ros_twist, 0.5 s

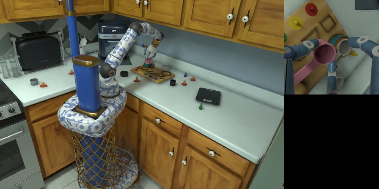R 631 -58 155, 23 46 -86, 97 -2 25, 55, tips 0 -34 147, 35 21 146, -27 17 148. Base. Camera -1049 -700 795, 81 32 -50, 40 -92 4

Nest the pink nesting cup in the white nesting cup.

twist: {linear: {x: 0.140, y: 0.058, z: -0.018}, angular: {x: 0.01, y: 0.00, z: 0.14}}
gripper: {position: 0.041}
thumb: {thumb_x: 0.000, thumb_y: 0.000, thumb_z: 0.000}
index: {index_x: 0.000, index_y: 0.000, index_z: 0.000}
middle: {middle_x: 0.000, middle_y: 0.000, middle_z: 0.000}
cmd_vel: {linear: {x: 0.000, y: 0.000}, angular: {z: 0.000}}
